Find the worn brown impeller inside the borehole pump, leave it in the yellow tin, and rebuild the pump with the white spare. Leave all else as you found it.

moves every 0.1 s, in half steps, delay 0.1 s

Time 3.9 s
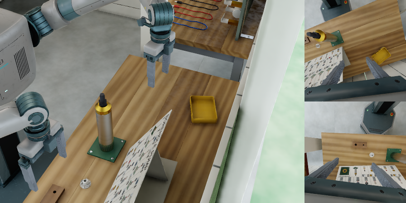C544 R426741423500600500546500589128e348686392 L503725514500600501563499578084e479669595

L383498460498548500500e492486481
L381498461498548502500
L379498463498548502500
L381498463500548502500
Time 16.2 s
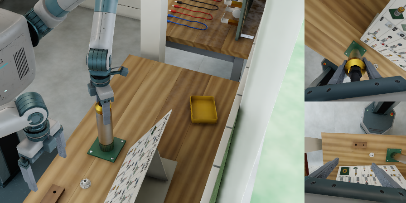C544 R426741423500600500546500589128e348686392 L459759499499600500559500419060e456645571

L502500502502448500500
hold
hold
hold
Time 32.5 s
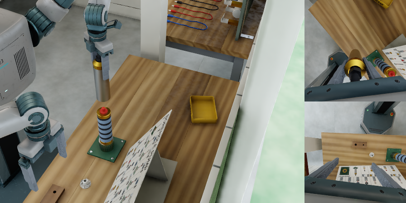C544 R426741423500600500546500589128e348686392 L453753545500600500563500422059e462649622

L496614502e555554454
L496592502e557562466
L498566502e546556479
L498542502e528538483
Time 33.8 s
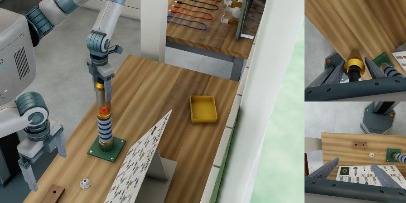C544 R426741423500600500546500589128e348686392 L453773545500600500563500422079e473661614

hold
L498490504
L498470502
L498440502
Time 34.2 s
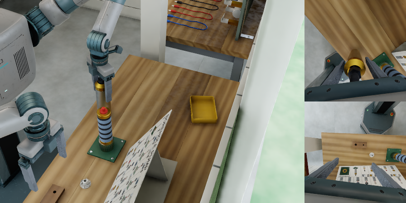C544 R426741423500600500546500589128e348686392 L453772545500600500563500422079e473660615

L498410502e465462532
L498386502e456454539
L500372500e452454539
L501376488500500500490
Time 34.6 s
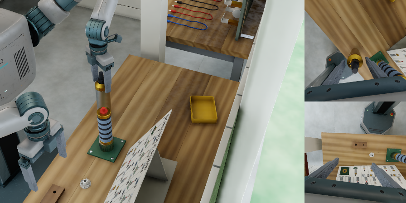C544 R426741423500600500546500589128e348686392 L453754545500600500563500422079e466653622

L503390470
L508418441
L512452410
L518482385
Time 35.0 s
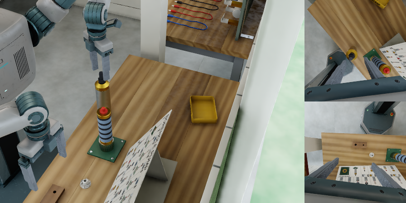C544 R426740423500600500546500589128e348686392 L454739536500600500563500422069e462647618

L518500373
L520506369500500500500
L518508371
L517520381
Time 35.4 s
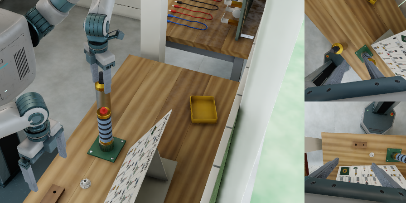C544 R426741423500600500546500589128e348686392 L458739514499600501563501422069e464647595

L515538402e509524394
L510550430
L508554461
L502544484
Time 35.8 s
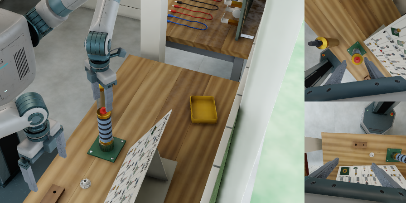C544 R426741422500600500546500589128e348686392 L460747500499600501563501422069e465651580

L500526498
hold
hold
hold
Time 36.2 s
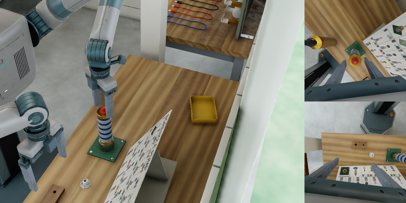C544 R426741423500600500546500589128e348686392 L460750499500600500563500422069e466652579

L500498502
hold
L500498504
hold
L498496504
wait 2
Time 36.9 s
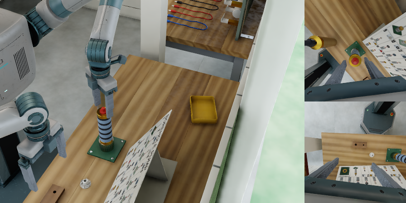C544 R426741423500600500546500589128e348686392 L460750499500600500563500422069e466652579

hold
L500512502500500500497
L500526502
L500536502
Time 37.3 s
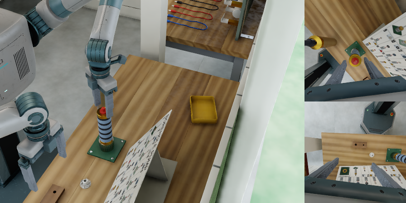C544 R426741423500600500546500589128e348686392 L460752499500600500563500422066e467653579

L498534502
L498524504
hold
hold
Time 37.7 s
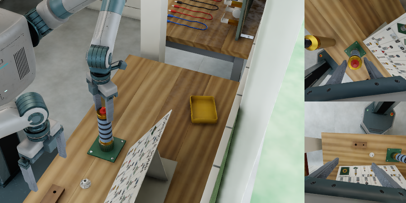C544 R426741423500600500546500589128e348686392 L460757499500600500563500422066e468655577

hold
L498498502500500500475
hold
hold
hold
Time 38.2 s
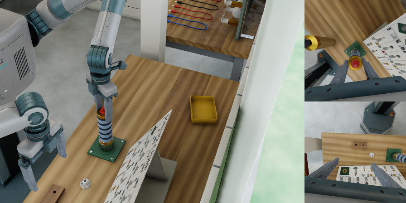C544 R426741423500600500546500589128e348686392 L460757499500600500563501422052e468655577

L500496502
L500478502
L500458502
L500442502
L498442504
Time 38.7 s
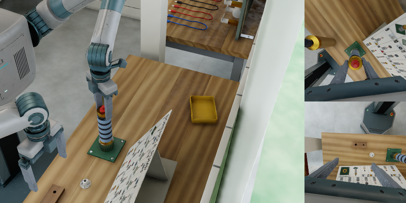C544 R426741423500600500546500589128e348686392 L460750499500600500563500422052e467653579

L498458504
L498476502
hold
hold
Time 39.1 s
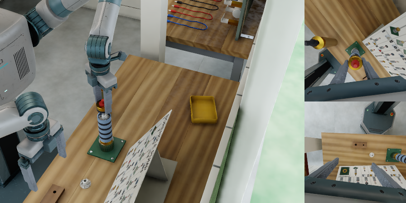C544 R426741423500600500546500589128e348686392 L460747499500600500563500422052e466651580

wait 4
L498498504
hold
hold
L498512504
L498528502
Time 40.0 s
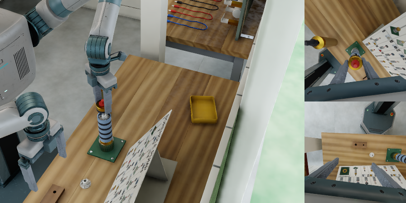C544 R426741423500600500546500589128e348686392 L460747499500600500563500422052e466651580

L498540502
L498542502
L498534502
L498528504
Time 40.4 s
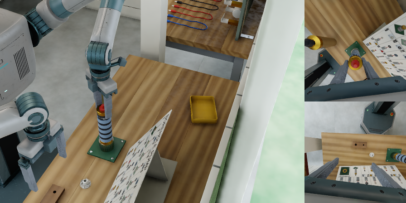C544 R426741423500600500546500589128e348686392 L460754499500600500563501422052e467654578

L498516504
L500508504498500500515
hold
hold
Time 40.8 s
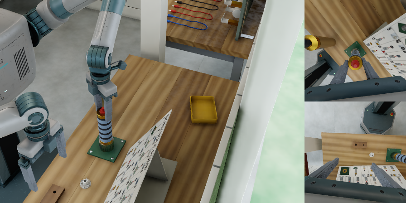C544 R426741423500600500546500589128e348686392 L460757500500600500563500422067e468655578

hold
L498500502
L498512502
L498524502
L498534502
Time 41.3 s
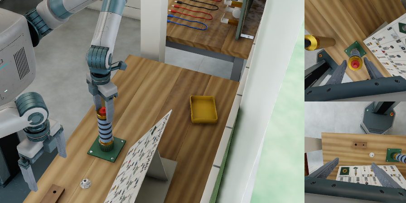C544 R426741423500600500546500589128e348686392 L460759500499600500563500422067e469656577

L500534502
L498524502
L498512504
hold
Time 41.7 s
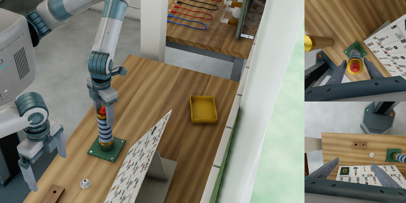C544 R426741423500600500546500589128e348686392 L460763499499600500563500422067e470658576

hold
L500498502500500500475
hold
hold
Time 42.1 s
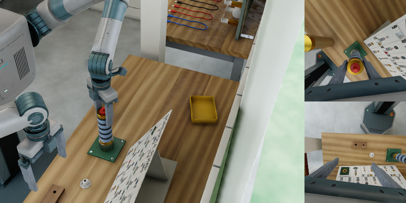C544 R426741423500600500546500589128e348686392 L460763499499600500563500422052e470658576

hold
L498496502
L498478502
L498458502
L498442502
L498440504
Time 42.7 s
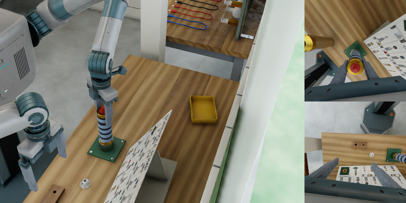C544 R426741423500600500546500589128e348686392 L460760499499600500563500422052e468656577

L498456504
hold
hold
L500498502
